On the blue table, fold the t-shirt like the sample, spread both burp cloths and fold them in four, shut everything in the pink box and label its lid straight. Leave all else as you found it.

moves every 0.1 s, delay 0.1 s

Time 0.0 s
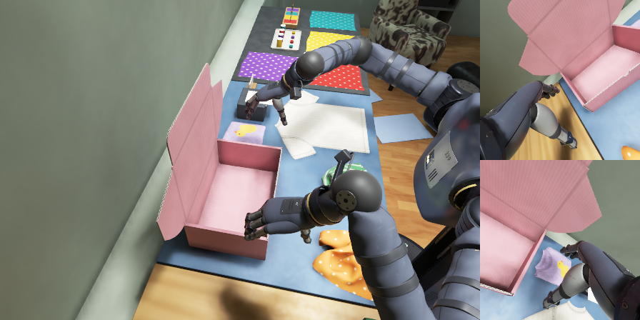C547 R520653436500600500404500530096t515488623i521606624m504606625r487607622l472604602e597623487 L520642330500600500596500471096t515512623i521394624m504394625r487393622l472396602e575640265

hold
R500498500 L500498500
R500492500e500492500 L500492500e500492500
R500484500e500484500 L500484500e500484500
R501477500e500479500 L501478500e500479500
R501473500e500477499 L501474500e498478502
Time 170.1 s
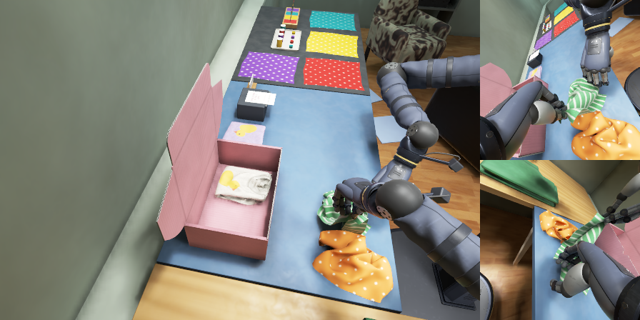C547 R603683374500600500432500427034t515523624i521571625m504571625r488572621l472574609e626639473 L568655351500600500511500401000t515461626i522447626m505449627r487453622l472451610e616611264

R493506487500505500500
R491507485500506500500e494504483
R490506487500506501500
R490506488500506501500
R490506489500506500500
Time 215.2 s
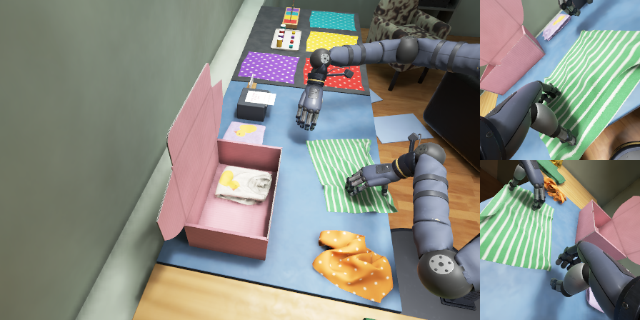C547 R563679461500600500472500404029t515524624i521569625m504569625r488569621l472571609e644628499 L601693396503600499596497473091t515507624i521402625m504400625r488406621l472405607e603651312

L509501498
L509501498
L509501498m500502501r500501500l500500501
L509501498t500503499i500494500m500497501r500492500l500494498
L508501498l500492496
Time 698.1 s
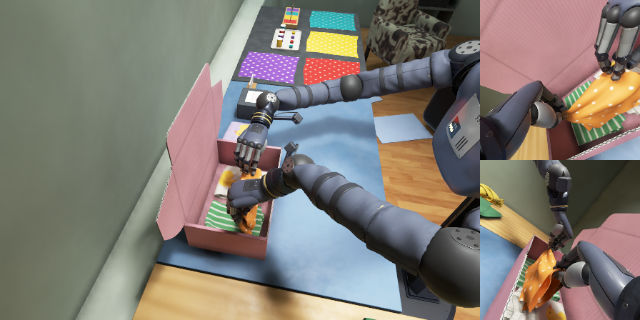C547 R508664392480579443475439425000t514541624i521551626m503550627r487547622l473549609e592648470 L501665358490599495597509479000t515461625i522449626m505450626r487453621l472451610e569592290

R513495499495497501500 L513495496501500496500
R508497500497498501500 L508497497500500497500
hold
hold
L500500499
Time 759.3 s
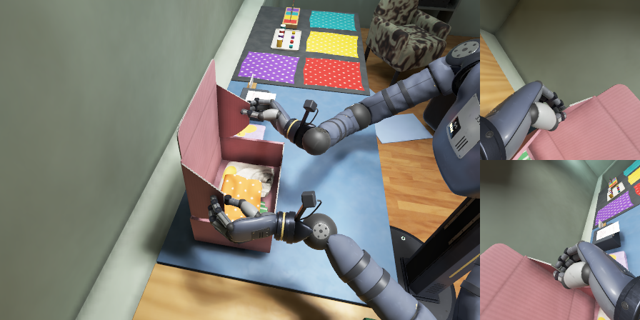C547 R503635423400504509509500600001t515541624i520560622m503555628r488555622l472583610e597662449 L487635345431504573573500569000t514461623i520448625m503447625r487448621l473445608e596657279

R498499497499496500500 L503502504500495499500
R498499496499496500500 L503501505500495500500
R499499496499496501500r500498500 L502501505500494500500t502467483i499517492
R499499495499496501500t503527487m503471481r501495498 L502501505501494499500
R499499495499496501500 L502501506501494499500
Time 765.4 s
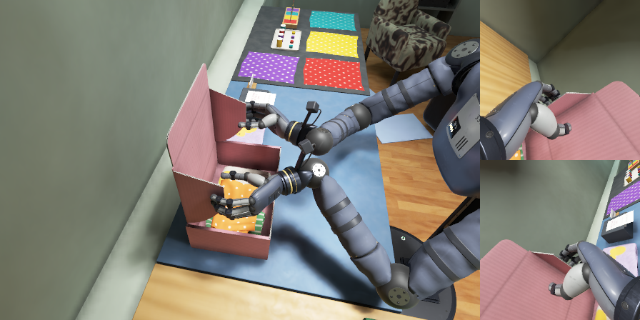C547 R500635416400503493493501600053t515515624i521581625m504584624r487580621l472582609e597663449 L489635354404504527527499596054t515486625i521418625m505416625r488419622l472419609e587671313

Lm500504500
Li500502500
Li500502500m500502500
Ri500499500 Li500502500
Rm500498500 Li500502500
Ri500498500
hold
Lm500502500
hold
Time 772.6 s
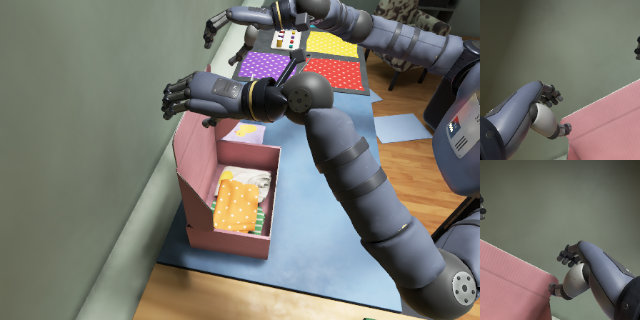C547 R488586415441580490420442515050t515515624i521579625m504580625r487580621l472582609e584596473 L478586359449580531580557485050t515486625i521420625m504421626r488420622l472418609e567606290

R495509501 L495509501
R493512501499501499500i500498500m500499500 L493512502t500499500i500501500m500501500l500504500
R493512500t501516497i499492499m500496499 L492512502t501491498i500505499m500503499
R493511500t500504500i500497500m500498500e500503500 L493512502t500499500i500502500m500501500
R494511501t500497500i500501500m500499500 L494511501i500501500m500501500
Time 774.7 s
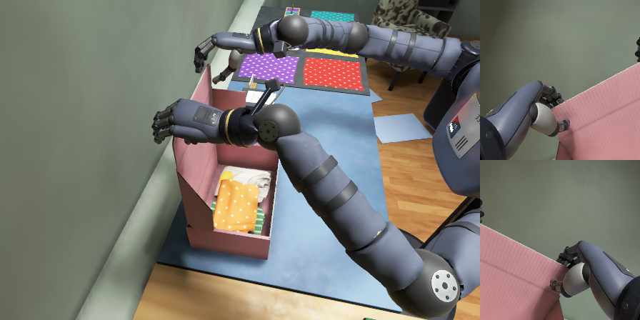C547 R479600416441580490419443516031t515523624i521570625m504570625r487570621l472571609e582604470 L469600361449580531580557484031t515476625i521430625m504431626r488430622l472427609e565612292

Rt500503500i500496500m500495500r500495500l501495500 Lt500495500i500504500m500506500r500505500l500505500
Rt500503500i500496500m500495500r500495500l500495500 Lt500495500i500504500m500506500r500505500l500505500
Rt499503500i500496500m500495500r500495500l500496500 Lt500496500i500504500m500506500r500505500l500505500
Rt499503500i500496500m500495500r500495500l500496500 Lt500495500i500504500m500506500r500505500l500506500
Rt500504500i500495500m500495500r500495500l500496500 Lt500495500i500505500m500506500r500505500l500506500
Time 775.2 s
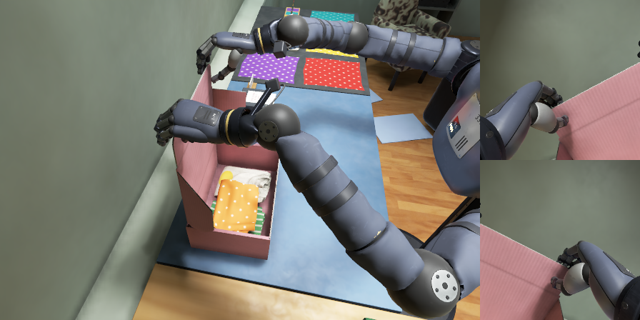C547 R479600416441580490419443516020t515528624i521564625m504562625r487563622l472563609e582604470 L469600361449580531580557484015t515469625i521436625m504441626r488437622l472436609e565612292

Rt500504500i500495500m500495500r500495500l500496500 Lt500495500i500505500m500506499r500505500l500506500
Rt500504500i500495500m500495500r500495500l500496500 Lt500495500i500505500m500505499r500505500l500506500
Rt500504500i500499500m500494500r500495500l500496500 Lt500500499i500505500r500505500l500506500
R501500500t500504500i500501500m500500499r500497500l500496500 Lt500500499i500505500m500501500r500505500
Rt500504500r500501500l500496500 Li500505500
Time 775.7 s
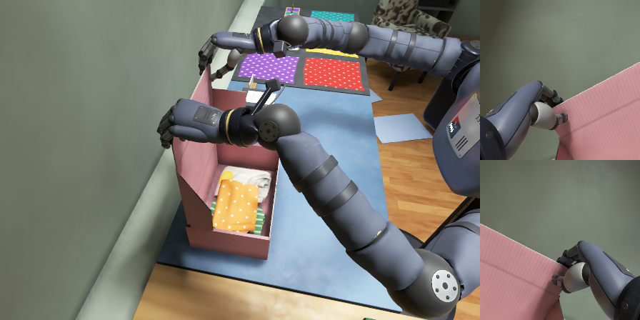C547 R479600416441580490419443516008t515533624i521558626m504555626r487555622l472557609e582603470 L469600361449580531580557484004t515465625i521443625m504448626r488445622l472445610e566612292

Rt500504500 Lt500497500i500501500r500505500l500503500
Rt500504500m500501500 Lt501483495i499507497m500504498
Rt500505500 Lt503469487i499515493m501508496
Rt500505500 Lt505462479i499520490m501510494r501506497
Rt501513495i500492497m500497498r500497499l500502500 Lt505464480i499518491m501510494r501508496
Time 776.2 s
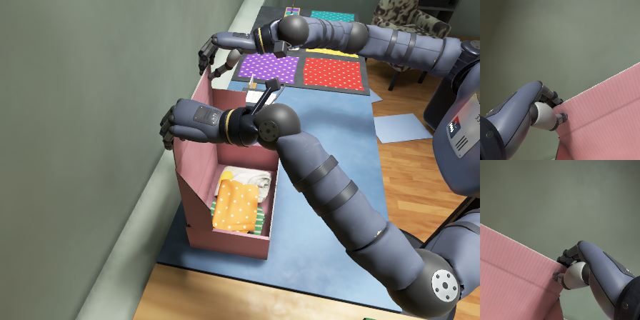C547 R479600416441580490419443516004t515539625i521560626m504557625r487556622l472553609e582604471 L469600361449580531581557484000t515463624i521447625m504449625r487450623l472449610e565612292

Rt503525487i499485494m500493496r501495498 Lt504465481i499518491m500511494l500502500
Rt505534480i499480492m501489495r501493497 Lm500512494
Rt504532481i499482492 Lr502508496
Rt504531482i498482492
Rm500489495
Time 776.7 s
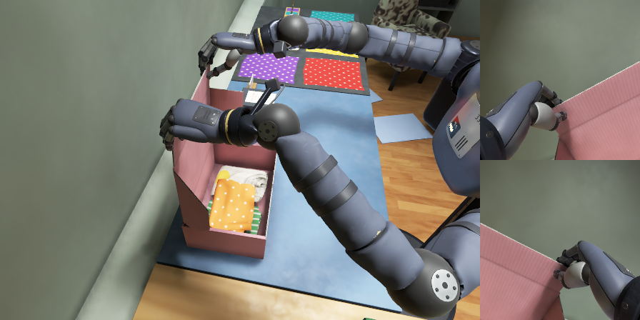C547 R479600416441580490419443516000t516544623i523557625m505556625r487556622l472555609e582604471 L469600361449580531581557484000t515461623i519448624m502450625r487451622l472451610e565612292

hold
Rt504530483
hold
hold
hold
Lt503466482
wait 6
Lt502466482i500517492m503512493r502509495
hold
hold
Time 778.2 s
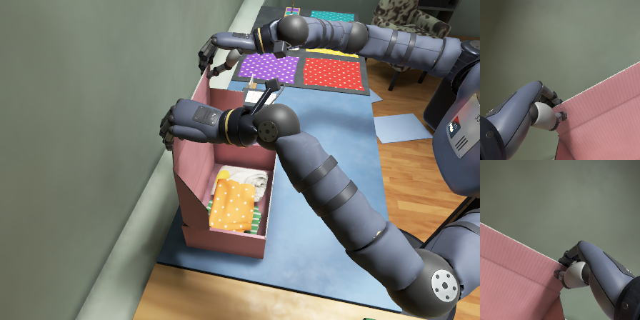C547 R479600416442581490419443516000t515544623i518556624m504555625r487556622l472555609e582604471 L469600361449580531580557484000t515461623i520448624m504450625r487451622l472451610e565612292

hold
Rt503529484i502481492m501489494r501493497
hold
R502500499500500502500i498483492 L502500501500499502500
R504500498501500505500t501531483i490486494 L504501501501499505500
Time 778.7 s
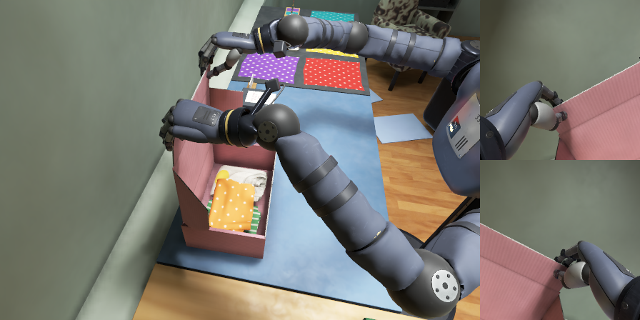C547 R479600417442581490419443516000t517543623i530555625m505555624r487555621l472555609e582604471 L469600361449580531581557484000t516461624i521448624m508450625r486451622l472451610e566612292

R505501497501500507500 L505502500501499507500i499515493r503510495
R506502498501500508500t503530483i495483492 L506502500501499507500
R506502499501500508500 L507502500502499508500
R506502499502500508500 L507503500502499508500
R506502498502500508500 L506503500501500508500m497513492r504511494
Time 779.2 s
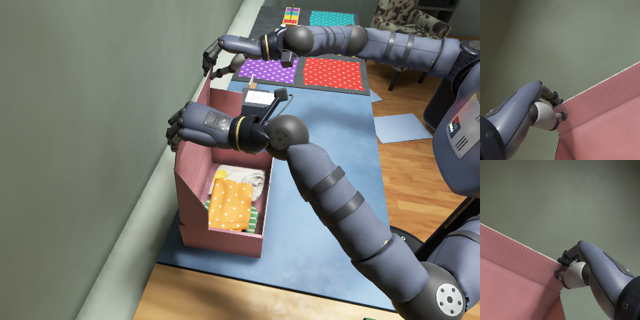C547 R481601416433573492426434515000t515543623i521556625m505555625r487555622l472555609e584608474 L471601361440574532574566486000t516461624i522448625m508450625r486451622l472451610e568616288

R506502498501500508500e503506506 L506503500501500507500
R506502498501500507500 L506503500502499507500
R507502498501500507500t504529484 L506503500502499508500m500512493r501509495
R507502498501500507500 L506504500502500508500
R506503498501501507500 L505504500502500507500
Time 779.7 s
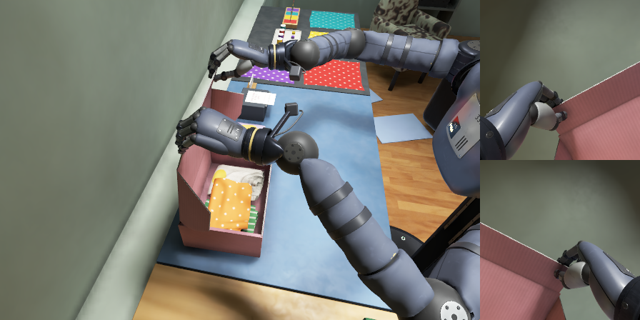C547 R484602416424564493436425512000t515543623i521556625m505555625r487555622l472555609e585612478 L474602360431564534564576488000t516461624i522448625m505450625r488451622l472451610e571622285

R505503497501501507500 L505504500501499507500t501466482m497514491r502510494
R505503498501500507500 L505505500501499507500
R505504498501500507500 L504505500502500507500
R505504498501500507500 L504506500502500506500m500512493r503511494
R505504497501500506500 L504506499501499506500
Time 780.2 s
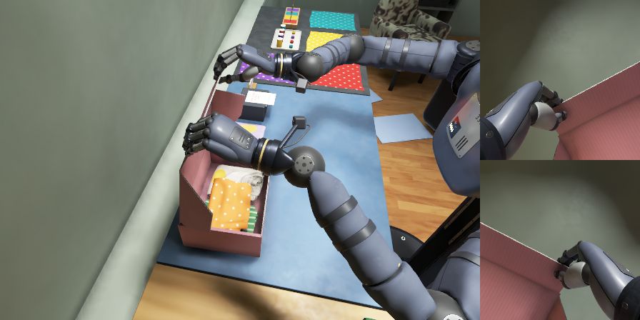C547 R487603415416554495445417511000t515544623i521556625m505555625r487556622l472555609e587618479 L477603360424554536554583489000t516461624i522447625m504450625r487451622l472451610e575629283

R505505497501500506500 L503507500501499506500e505514500
R504505498501501506500 L503507500501499506500m498514491r501509495e505515501
R503506497501500506500t505528485i499482491m500488494r501492496 L502508500501499506500e505516502
R503506498501500506500 L502509500502500505500
R503507498501500505500 L501509500502500505500t501467483m500513492r503511494
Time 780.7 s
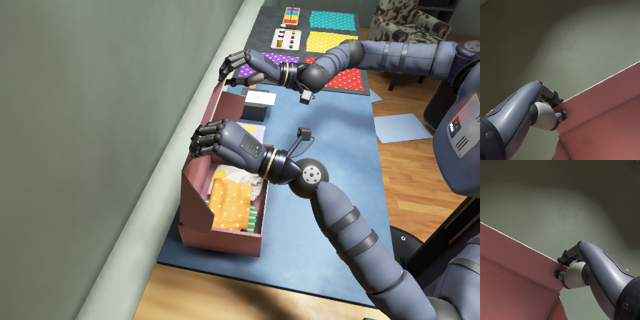C547 R490605415411545496455411509000t515544623i521556625m505555625r487556622l472555609e588623481 L480604359418545536545589491000t516461623i522447625m505450625r487451622l472451610e578635282

R502508497501501505500 L501510500501499505500
R502508497501501504500 L500511500501499504500
R501509497501500504500 L500511500501499504500r501509494
R501509497501500504500 L499511500502499504500
R500509497500500503500e501504500 L499511500502499503500
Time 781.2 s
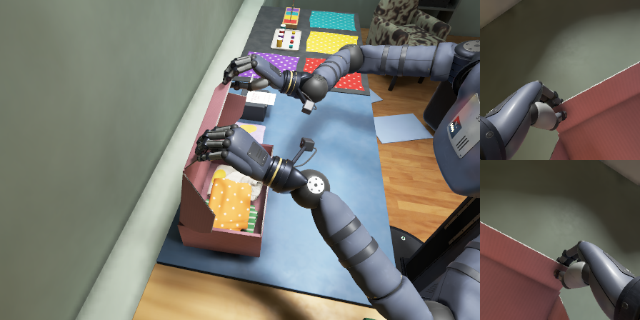C547 R492607414407536497464407507000t515544623i522556625m505555625r487555621l472555609e589627481 L482606359414536537536593492000t516460623i522447625m504449625r489450622l472451610e581643283

R499507498500500502500e501502501 L497509500
hold
R497504498 Lt502469484r501509495
hold
L495506500500500499500
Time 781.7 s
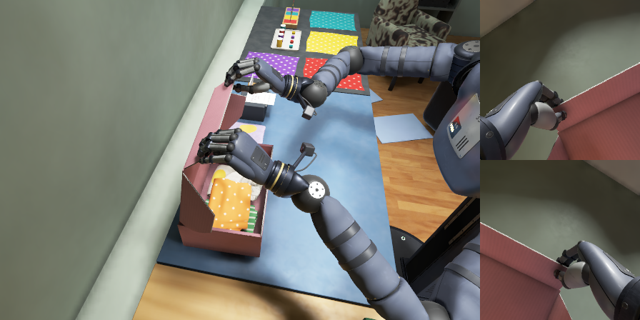C547 R493608414405532497468406506000t515544623i522556624m505555625r487555621l472555609e590628482 L483607359413533537533594493000t515460623i522447625m504449625r488449621l472451610e582647285

hold
hold
R497505498 L496507500501499500500
R498507497500500501500 L496509500501499501500
R498509497501500503500 L496511500501499502500
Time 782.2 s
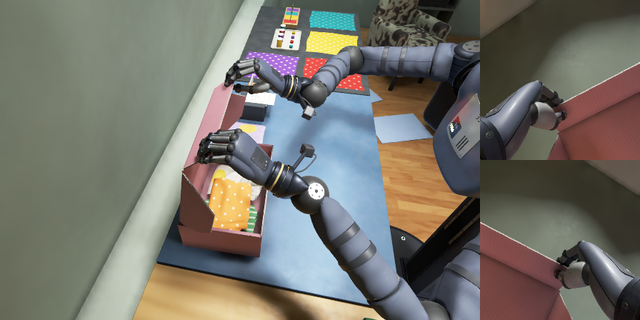C547 R493608414405532497468405506000t515544623i522556624m505555625r487555621l472555609e590628481 L483608359413531538531595493000t515460623i522447625m504449625r488449621l472451610e582648285

R498510497501500503500 L496513500501499503500
R498511497500500503500 L495513500502500503500
R498510496500500503500 L495513499502500502500
R499510496501500503500 L496513499501499502500
R499509497501500503500 L496513500502499503500
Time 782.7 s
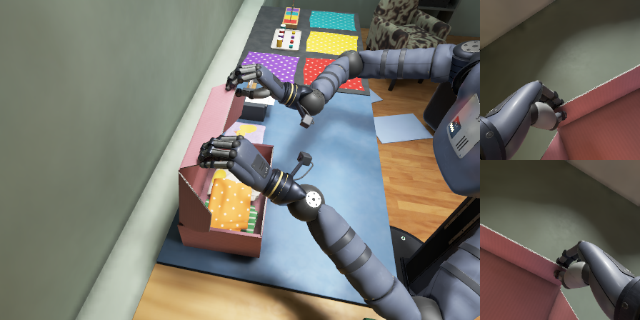C547 R493611414403525498475403505000t515543623i522555624m505555624r487555621l472555609e591632481 L483610359411525538525597495000t515460623i522448625m504449625r488449621l472451610e585656289

R498509497500500503500 L496513500502499503500
R497509497500500503500i498484493m500488493 L496513500502499502500i498514493m501515491
R497510497500500503500 L496513500502500503500
R498510497501500504500 L496513500501500503500
R498510497501500504500 L496513500501499502500
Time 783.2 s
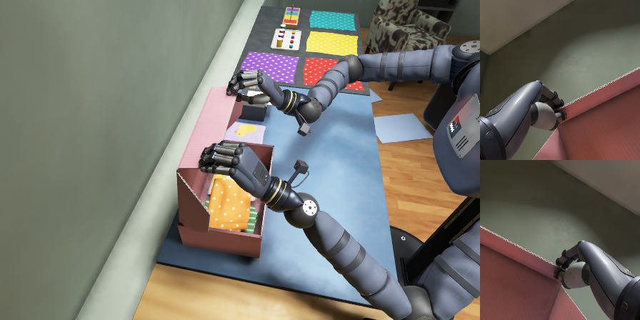C547 R494614414402518498482402503000t515542623i523554624m506554624r487555621l472555609e591636480 L483614359409517538516599497000t515461624i521449624m504449625r488449621l472451610e588666298

R497509498500500503500 L496512500502500503500
R497509498500500503500 L496513500502500503500
R497509498500499503500t506530484i497487494r502493497 L496513500502499502500t504467483i499512494r501508495
R497509498500499503500 L496512500502499502500
R497509498501500503500 L496513500501500502500
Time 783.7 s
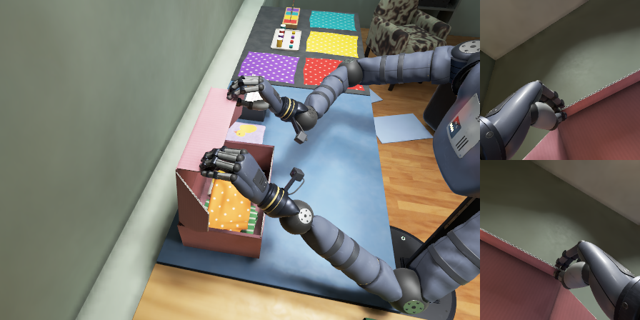C547 R494617414401510498490401502000t515541624i521553624m506554623r488554621l472555609e592639479 L483617359408509538509600498000t515461624i522450624m504449625r488449621l472451610e592675311

R497509497501500503500 L495514500501500502500i497511496r501507496e508511535
R497509497500500503500t506531484r501495497 L495514500502500502500e507510537
R497510498500500503500 L495515500502500502500e506507533
R496510498500500503500 L494515500501500502500i499512494e505504527
R495510498500500503500t507532483r500496498 L493515500501499501500
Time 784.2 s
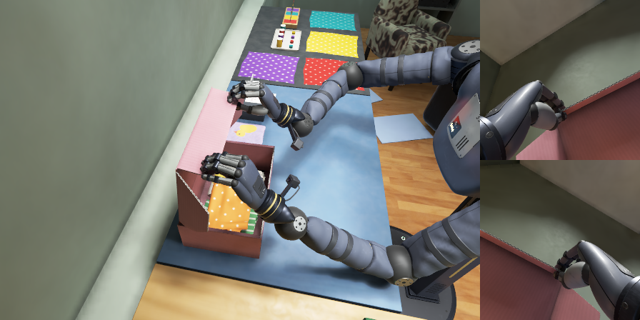C547 R494620414400503498497400500000t515541624i520553623m506554623r489554620l472555609e592641478 L483619359408501539501600499000t515461624i520449625m504448625r488448620l472451610e595680328

R494510498500500502500 L493515500502499500500
R494511498500500502500 L492516500502500500500
R493511499500500501500 L491517500501500500500
R493512499500499501500 L491517500501500499500t505467483m502518490r501507496
R493512499500499501500 L491518501501500499500
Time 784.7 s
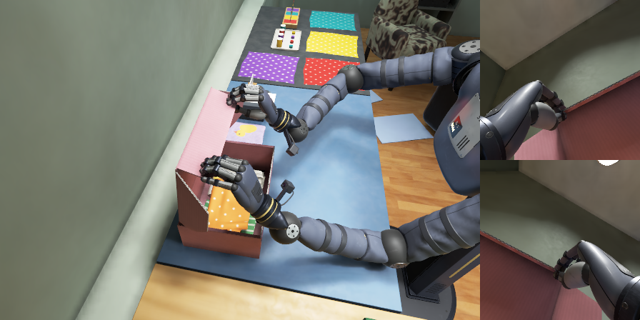C547 R493622414400496498504400499000t515541624i520553624m506555623r488555620l472555609e592642475 L482622359408494538493600500000t514461624i520449624m504447626r488447621l472451610e596679339

R492513499500500501500 L490518501501500499500
R491514499500500500500 L489518500502500498500
R492513499500500499500 L489518500501500497500t506468484i499514494m503520489r500507497
L491516500501500496500
hold
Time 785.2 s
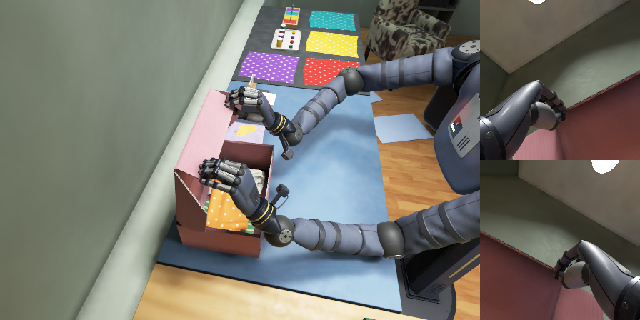C547 R491624414401490498510401498000t515541624i520554624m506556624r488555620l472555609e591643473 L481623359408488538488599501000t514461623i519448625m503445626r488446621l472451610e595678344

R495509498499499497500
Li501515493m503521488r501508496
hold
hold
hold
R495510498t504517493i500493497m499493497r500498499 L491515500t503483493i502509496m501511494r500504498e502503494
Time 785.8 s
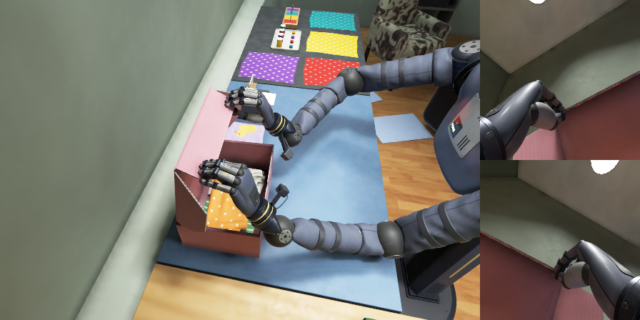C547 R491624414401489498511401498000t515541624i520554624m506556624r488555620l472555609e591643472 L481624359408488538488599501000t514461624i517448624m503445626r488446621l472451610e595678344

R495511498t499500500i500499500m500499500r500499500 L491516500t499500500i500501500m500501500r500501500e502503492
R495512498t500499500i500501500m500501500r500501500l500502500 L491516500t500501500i500499500m500499500r500499500l500498500e502503492
R496510499t500499500i500502500m501502500r500502500l500503500 L492514500t500502500i499498500m500499500r500498500l500497500e502502493
R497507499t501499499i500503499m501503499r500503499l500505500 L495511500t501502499i499498499m500499499r501498499l499496500
R498505500t501492499i500508500m500507500r500507500l500511500 L497509499t501506500i500494499m501495498r501495499l499487501
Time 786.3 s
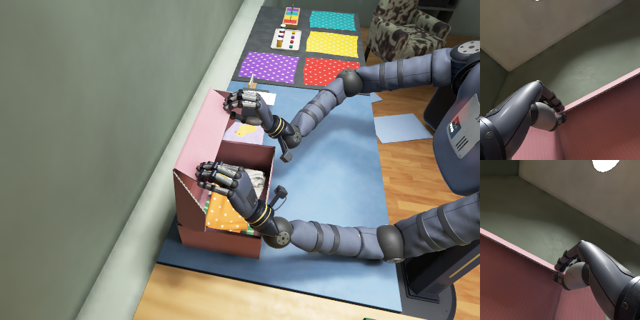C547 R490627414400491498509400498006t514536625i520556624m506559624r488559621l472556609e591644472 L480627359408490538490599502008t513464624i516443626m503439628r488441622l473450609e595679341

R499504500t501490500i501511501m499509501r500509500 L497508499t501510500i502491499m501493497r500491499l500484500
R499503501t500492500i501507501m498504501r500505501l500508500 Lt501507500i503491499m501493497
Rt500497500 L498504500i505494500m501497498r499495499e501500496
L499503500t501500501i504497500l500497500
Li504499500m501502499l500498500
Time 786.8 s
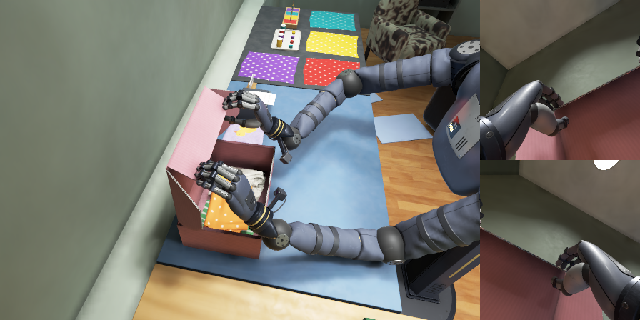C547 R490629413400492497508400498024t515527624i520566625m505567625r487567621l472568609e591644472 L479629359408492538492600502027t515473624i519431624m504430625r488430621l472433610e595679340

Rl501500500 Li502502500m500503499r500501500
Li500503501m500504500r500502500
Rm499499500 Li499503501m500505500r500503500
R499501500 Li498503501m500505500r500503500
Li499503500m500505500r500503500
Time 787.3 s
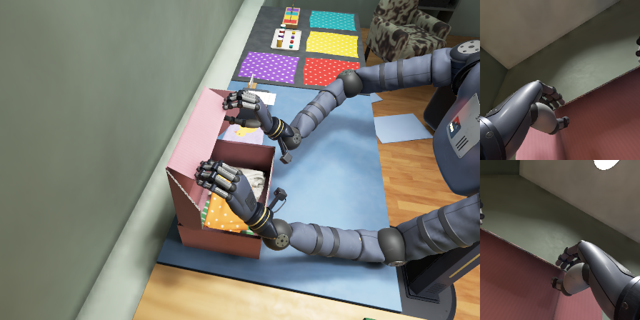C547 R490629413400492498508400498024t515527624i521566625m504567625r488567622l473569609e591644472 L479629359408492538492600502026t515472625i522432626m504430625r487430621l473431610e596679340

Rm500499500 Lm500505499
Lm500505499r500502500
R500499500 L499501500i499502499m500505499r500502500
R499494501500500498500i500500501m501500500 L499495500500500498500
R498487502499500496500 L498488501499500496500m500505498
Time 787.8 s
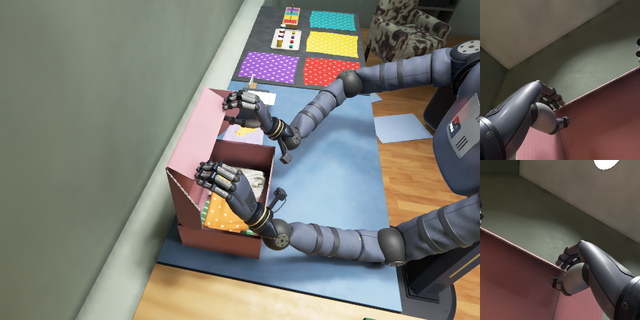C547 R490629413400492498508400498024t515527624i521566625m503566625r488566621l473569609e591644472 L479629359408492538492600502024t515473625i521434626m504432626r487433621l473431610e596679340

R499484502499501496500e499491507 L499484501499500495500i500501500
R500484501499501496500 L500483500499501495500i501500500
R500483500499500495500 L500483500499501494500r500499500
R500482500499500494500 L499482500498500494500i501499500m500502500
R500481501498500493500 L499481500498500494500i500499500
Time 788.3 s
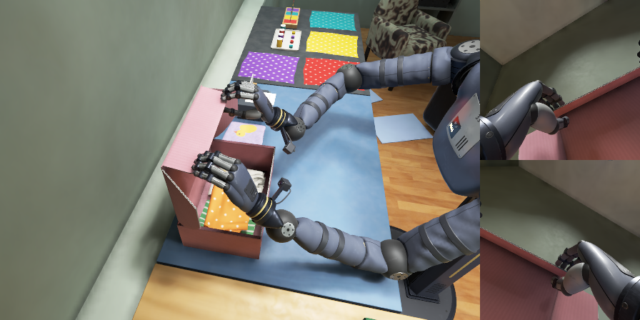C547 R490621414400500498500400500024t515527624i520566626m504566625r488566621l473569609e591641475 L479621359408501539501600500022t515472625i521435625m504435624r487434621l473431610e593678329

R500482501498500493500 L500481501499500493500m500501500
R501484500499500493500 L501483501499500493500m500500501
R502486499499500493500 L502487500499500493500m500499500
R505490500498500493500e499490506 L504489499499501493500m500499500
R508492500498500493500 L507492497498500493500m500499500e493469455
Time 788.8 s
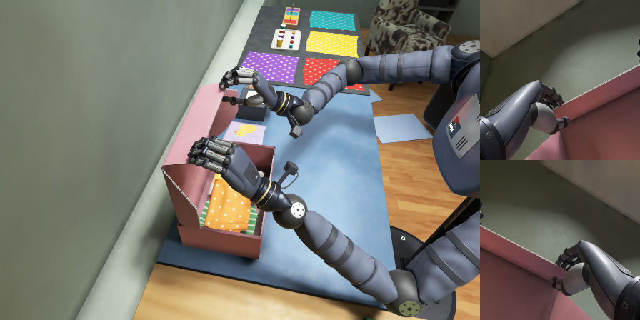C547 R490612414401514498486401503024t515527624i520566626m504566625r488566621l473569609e591636478 L479613360409513538514599498023t515472625i521434625m504435625r487433621l473431610e587668306

R512493500499500493500 L511494495498500493500m500499500
R516494499499500493500 L515494494498500493500m500499500
R519495500499500493500 L519495493498500493500
R519497500499500493500 L519497493499500493500
R512498500 L512498496
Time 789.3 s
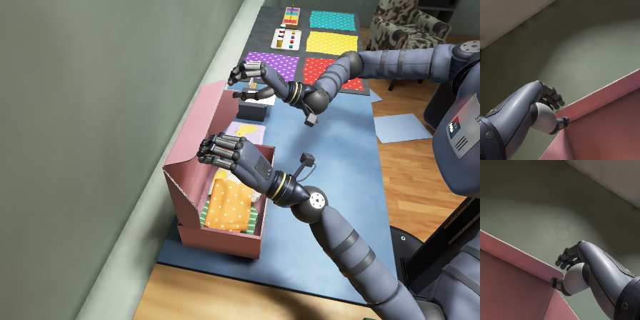C547 R497610414404527498473404505024t515527624i520566626m504566625r488566621l473569609e592633483 L486610357411527538527596495023t515472625i521434625m504434625r487433621l473431610e586653285

L504499499499500498500
hold
hold
R504500505496495496500t500496501i501504500m500505500r500505500l500505500 L502500494502505496500t500504499i500496500m500496500r500497500l500496500
R508499510493491493500t500487501i501513500m500513500r500512500l500511500 L504499488504509492500t500512499i500488500m500488500r500488500l500488500
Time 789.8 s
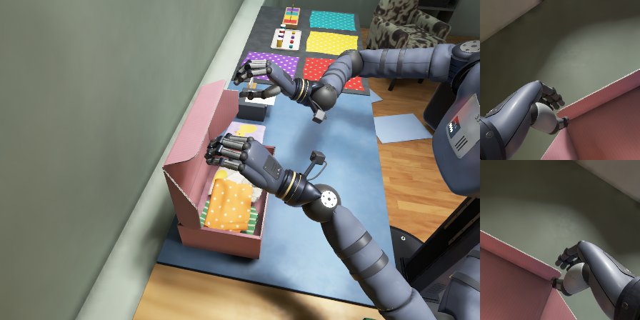C547 R500609414405530498470405506024t515527624i520566626m504566625r488566621l473569609e592633484 L489610356413531537531595494023t515472625i521434625m504434625r487433621l473431610e587649281

R509499513492489492500t500481500i500519500m500516500r500515501l500517501e514492523 L505498486505511490500t500520499i500481500m500483500r500483500l500481500
R508500512492489492500m500515500r500514500e515491523 L504499486505511489500t500516500m500485500r500486500
R506501513492489492500r500509500 L502501486504511489500m500491500r500491500
R506501512492489491500l500502499 L502501487504511489500
R506501513492490491500l500502499 L501501486504510489500
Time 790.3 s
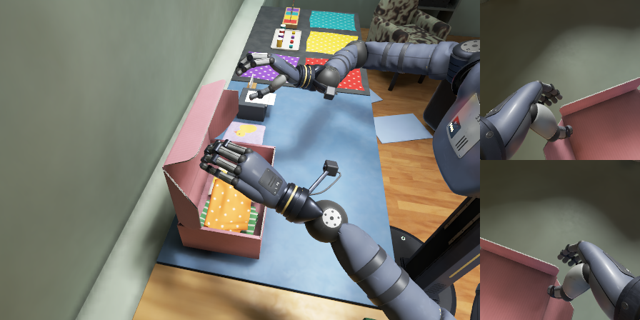C547 R504610419412541475455412512062t515508624i521586626m504586625r487585622l473587610e600629495 L491610350428542556547588494062t515492624i521415625m504415625r487415622l472411609e592635268

R505501513492490492500 L501501487504510490500
R504502512492490493500 L500502488504510491500
R503502511493491493500 L499501489504509491500
R502502510494492493500 L498501488504508491500
R502502511493491493500 L497503487504509491500
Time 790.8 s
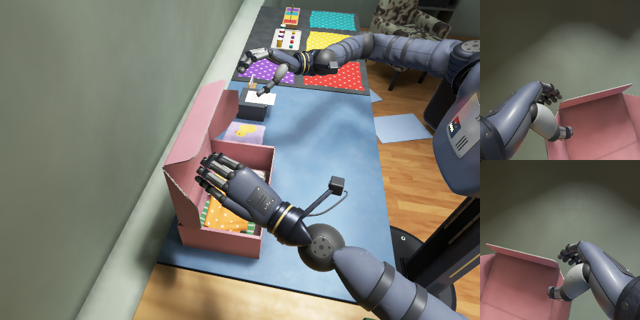C547 R507611425426548453440421514064t515507624i521586626m504587625r487586622l472589609e608625504 L492611344448548571561579491064t515493624i521414625m504414625r487413622l473411609e595615261

R502503513492491493500 L497504487504509490500
R502504514490492492500 L496505487505507489500
R501504515488494492500 L495506487507505488500
R501505516487496492500 L495506487509504488500
R501507516487497492500 L494506487509503488500
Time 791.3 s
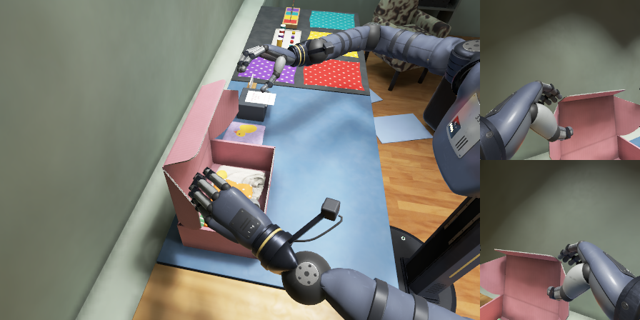C547 R509613431441548435427433517064t515507624i521586626m504587625r487586622l472589609e614621510 L491613337468548582573567489064t515493624i521414625m504414625r487413622l473411609e594604262

R500508516487497492500 L493508486509503488500
R499508516487496493500 L493508486509503488500
R498508516487496493500 L493509486509502488500
R498509516487497492500 L492509487509502488500
R498510515487497492500 L492510488510503488500
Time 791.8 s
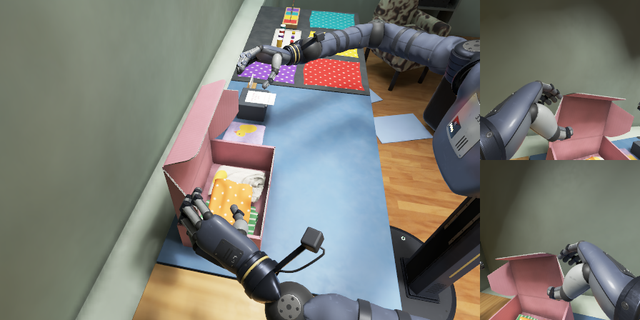C547 R509616439452538421417450526064t515507624i521586626m504587625r487586622l472589609e619620513 L488616329483538591586550495064t515493624i521414625m504414625r487413622l473411609e591603264

R497511513487497492500 L492510489510503488500
R495510512487497492500 L492511490509502488500
R493510511487497492500 L491510492509502488500
R492510509488498492500 L490511493509500488500
R489511507488500492500 L488511496509498489500
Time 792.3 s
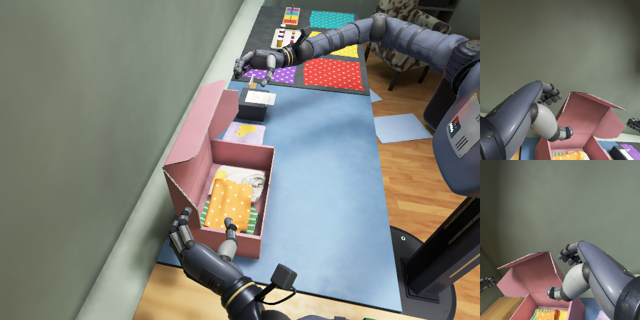C547 R507621446462523410410471531064t515507624i521586626m504587625r487586622l472589609e619614514 L484621324494523597595530498064t515493624i521414625m504414625r487413622l473411609e586604268

R484512507488501492500 L484512498509496489500
R480513507488502492500 L479512501509495488500
R476512508488502492500 L475512503509494488500
R475511507490502492500 L474511505507495490500
R475507504493501495500 L475507507505497493500
